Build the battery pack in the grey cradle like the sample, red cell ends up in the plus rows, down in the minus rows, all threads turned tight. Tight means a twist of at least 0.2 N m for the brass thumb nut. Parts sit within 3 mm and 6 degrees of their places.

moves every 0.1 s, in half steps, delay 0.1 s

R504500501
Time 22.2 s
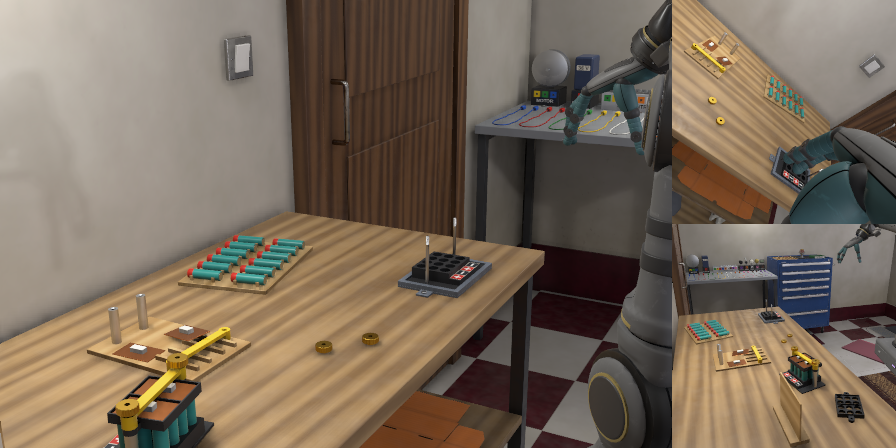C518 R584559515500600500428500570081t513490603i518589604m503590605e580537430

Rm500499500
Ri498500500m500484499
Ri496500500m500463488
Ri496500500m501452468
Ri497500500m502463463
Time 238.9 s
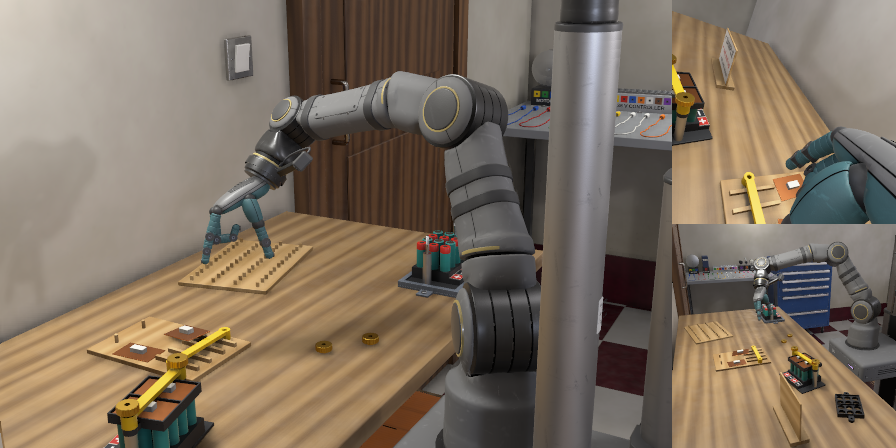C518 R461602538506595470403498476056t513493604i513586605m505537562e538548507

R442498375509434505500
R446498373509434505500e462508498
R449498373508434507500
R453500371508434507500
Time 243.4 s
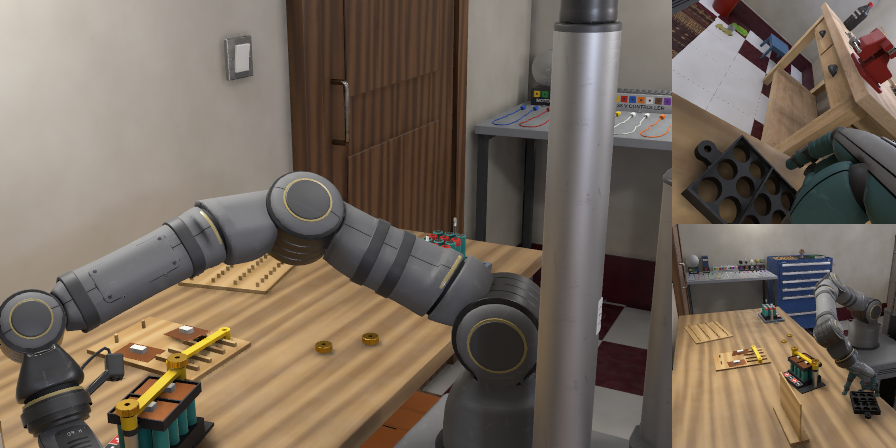C518 R441633421500600500558500419056t513493604i513586605m505537562e488572481

hold
hold
R511502494499498502500
R521508489
R522520487
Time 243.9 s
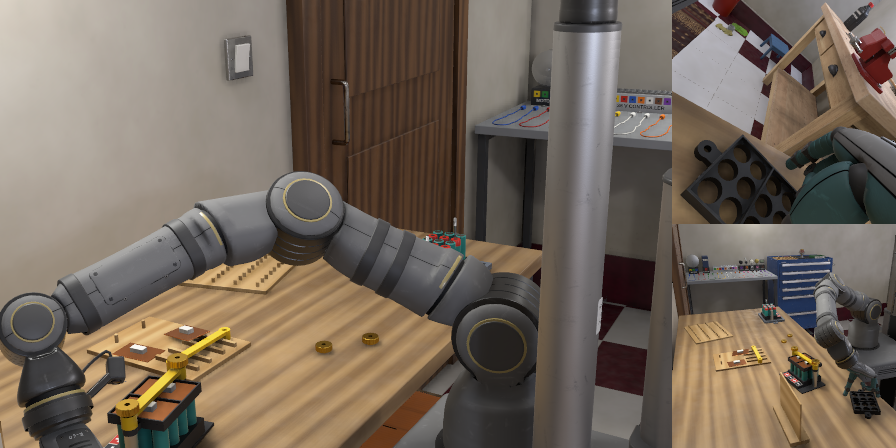C518 R441633420500600500559500419056t513493604i513586605m505537562e488572481

R514528493
R506532500
R503528500
R502518501
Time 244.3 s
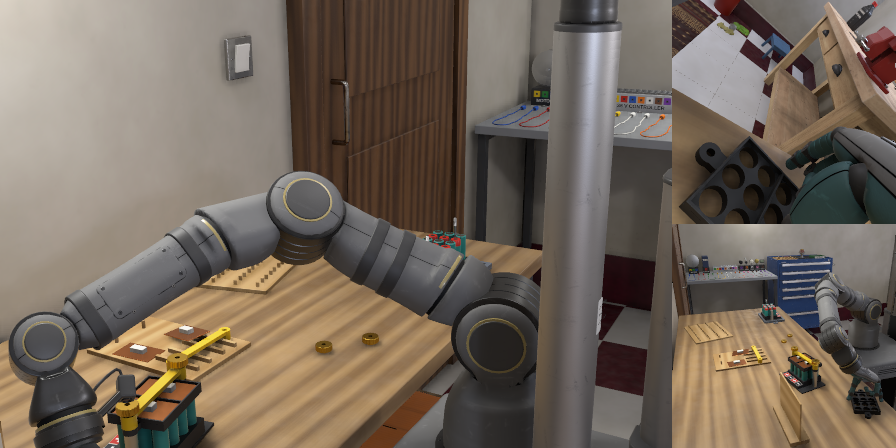C518 R444638419500600500559500419056t513493604i513586605m505537562e488572482

hold
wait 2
Rt500503500i500495500
Rt500505500i500493501
Rt500505500i500493500
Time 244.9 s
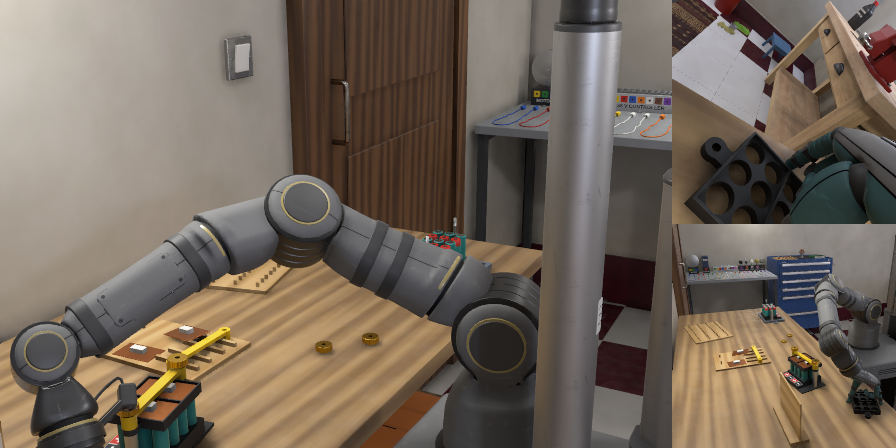C518 R444640418500600500559500419055t513494604i513585605m505537562e487573482

Rt500505500i500494500
Rt500503501i500497501
Rt500508501i500492501m500499499
Rt500514502i501487502m500500497
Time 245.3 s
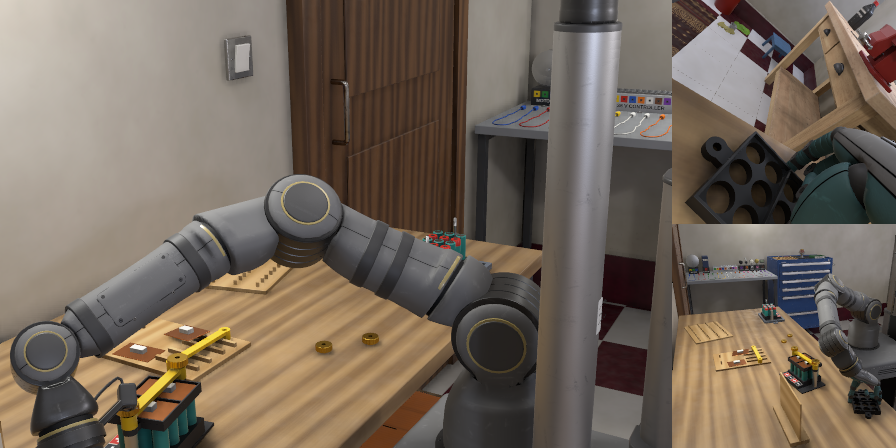C518 R444640418500600500559500419049t513497604i513580605m505537562e487573482

Rt500515501i501486501
R502496501t500515501i501486501m500500497
R502480501m500500497
R503462505
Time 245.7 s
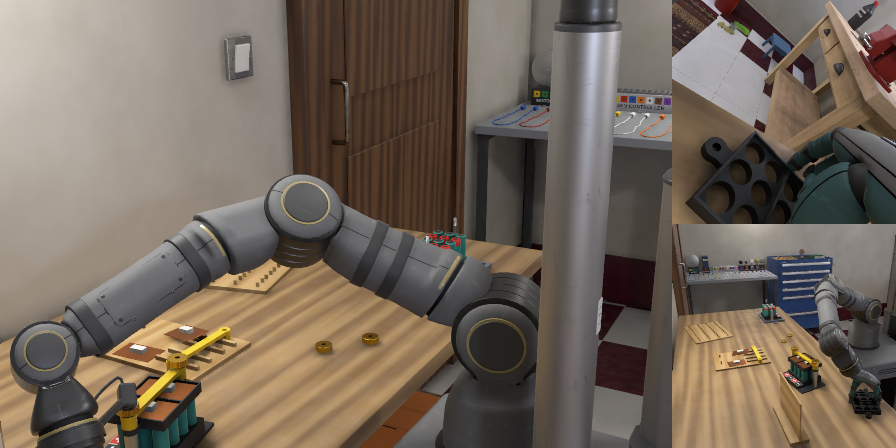C518 R444640418500600500559500419047t513499605i513579606m505537558e487573482

R511438523t501514501m500500497
R521420545500502500500e536456537
R534402570500506500500
R542390582498506499500m500500498
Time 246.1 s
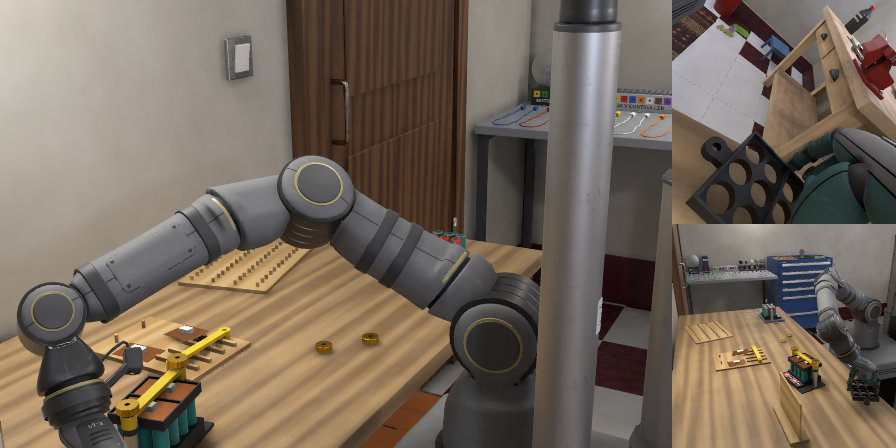C518 R446629423499600500559500419047t513499605i513579606m505537555e491568484

R547386592498508499500
R550388597500508497500
R557406608501512498500m500501499
R563428619501516498500
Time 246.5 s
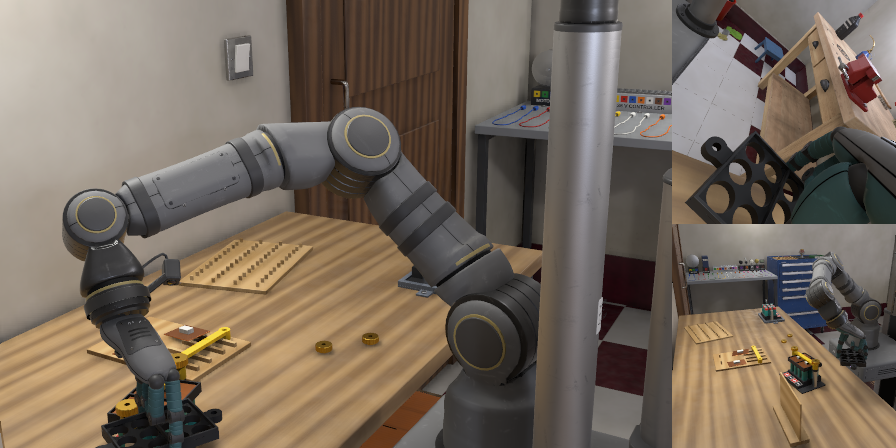C518 R453612436499600499555500416047t513499605i513579606m505537554e505556494

R568458632501520498500
R571478637500524497500
R573494641500528497500
R573498641500532497500e607474496
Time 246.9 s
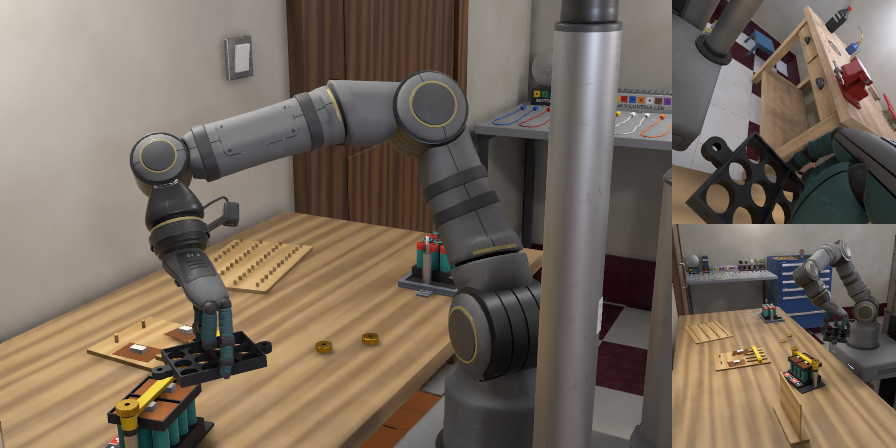C518 R465602461499600500543500410047t513499605i513579606m505538553e525546498

R573500641501536498500
R573500641500538500500
R573500641500542500500
R572500643498544499500
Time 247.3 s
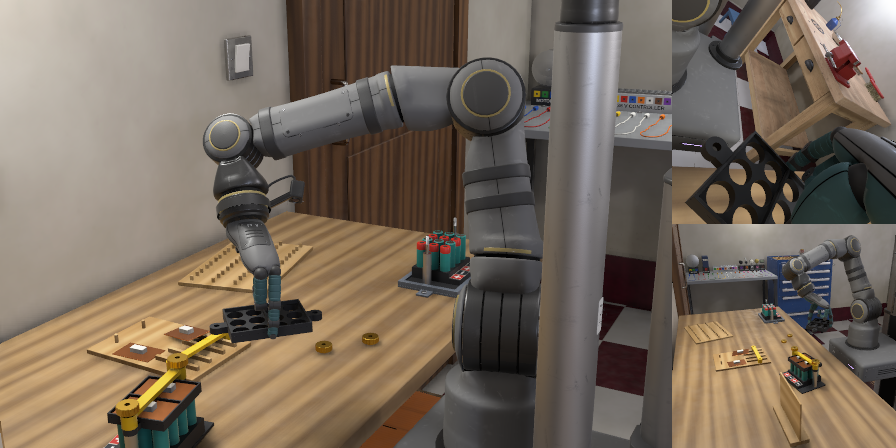C518 R478602485499600500523500403047t513499605i513579606m505538553e543542497

R572498643500548497500e563508504
R572498643501550498500e554508502
R572498643501554498500e546510503
R573500641500558500500e540514509
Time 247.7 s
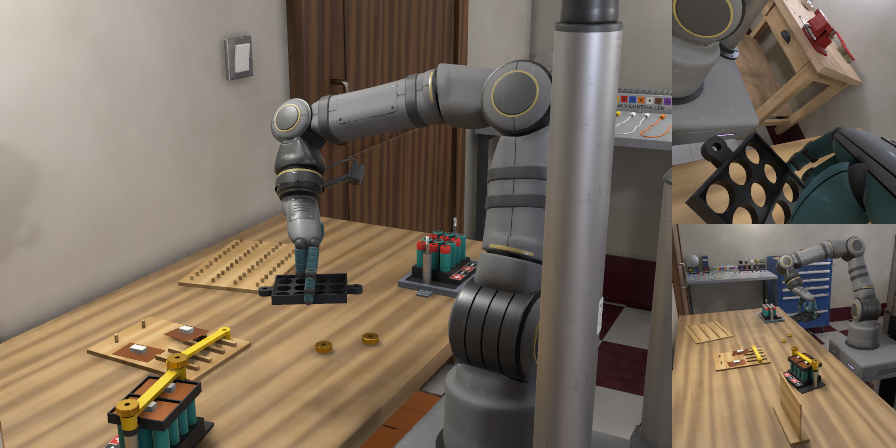C518 R490602510500600500494500400047t513499605i513579606m505538553e555543498

R572500643500560500500
R572500643501562498500
R572500640501564498500
R570500639501566498500
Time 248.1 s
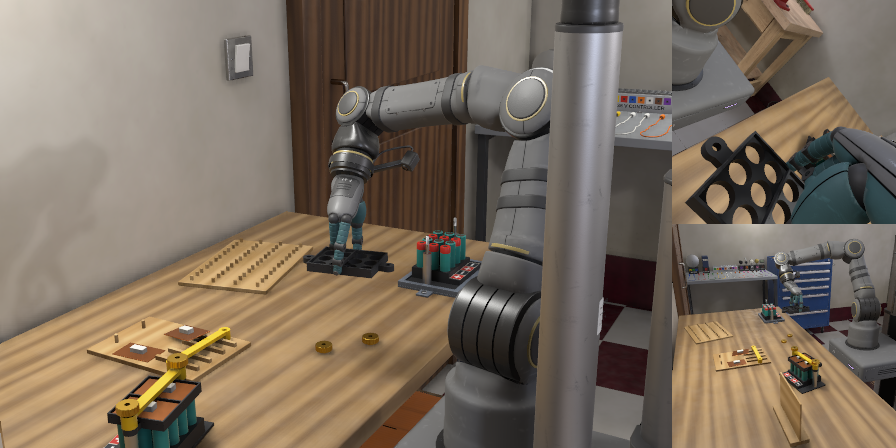C518 R503602534500600499459499409047t513499605i513579606m505538553e561546501

R568500634501568498500
R565500632501568498500
R564502628501568498500
R562502623502568501500t502514501i500485500
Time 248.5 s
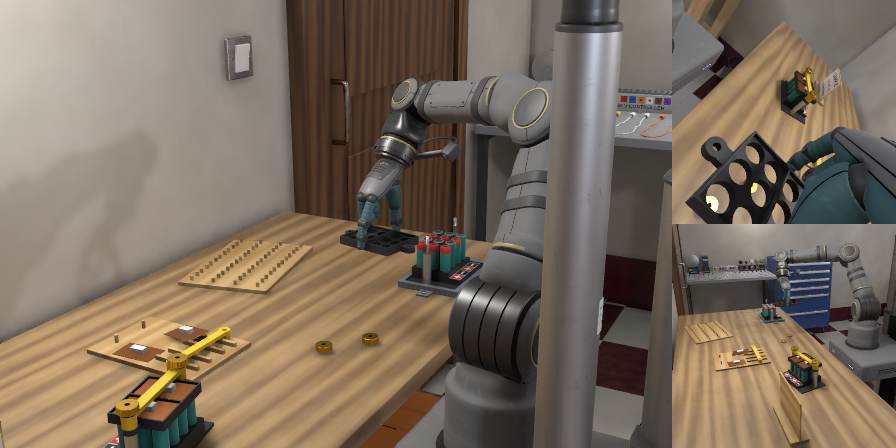C518 R515602557500600499426500433047t513499605i513579606m505538553e565551506

R560502619502568501500
R557500617500570500500
R556500613501570498500
R554504611501568498500
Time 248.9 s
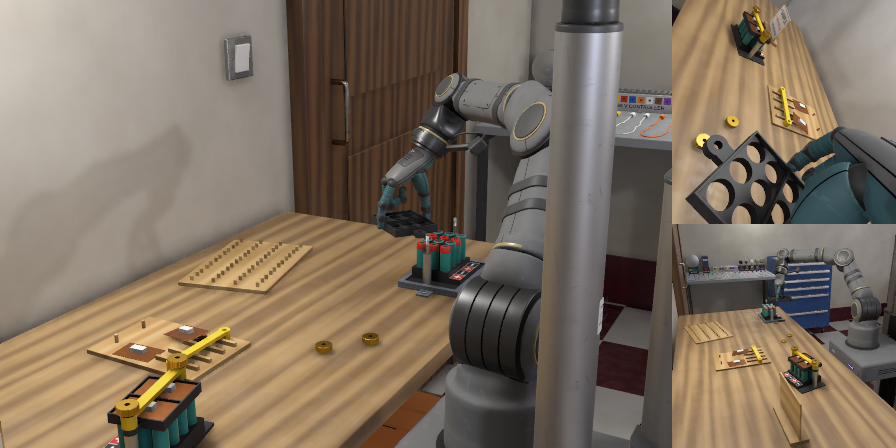C518 R524602575499600499407499463047t514498605i512579605m505538553e567557513

R552508607501568498500
R551514606501568498500
R549518604501568498500t499515501i501486501
R549522602503568500500
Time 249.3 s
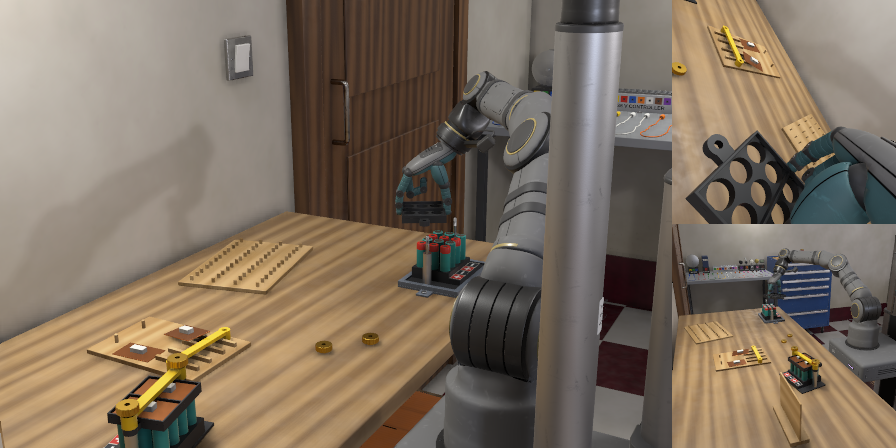C518 R535604596500600499400500508047t514498605i512579605m505538553e567563519

R546524599503566500500
R541526589503562500500
R530534566501546498500
R515542540501528498500
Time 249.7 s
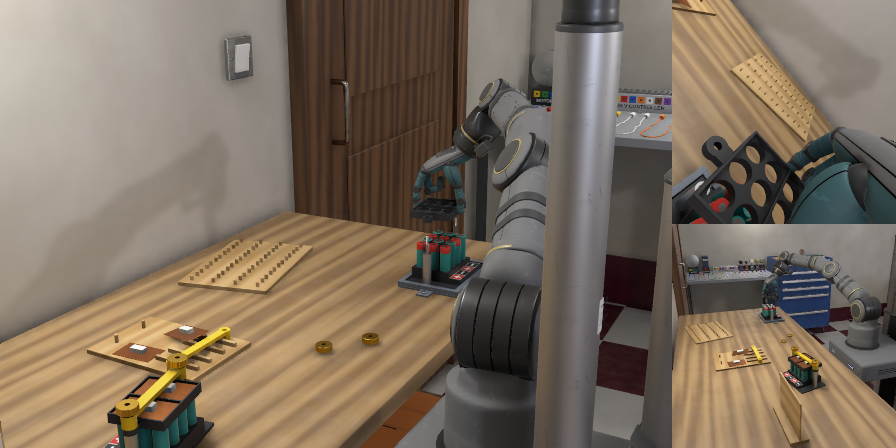C518 R543608612500600500411500545047t513499605i513579605m505538553e564571525

R505532518
hold
hold
R499500502
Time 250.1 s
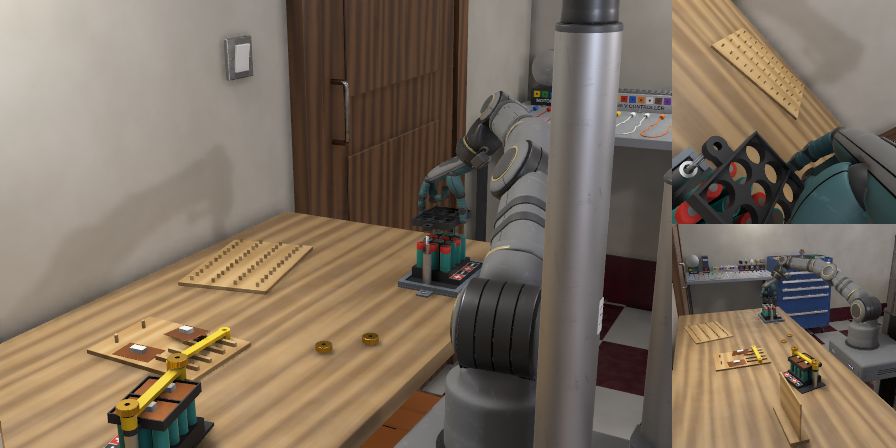C518 R545613616500600500415500552047t513499605i513579605m505538553e564574527

hold
hold
R497500497
R495502493503498500500
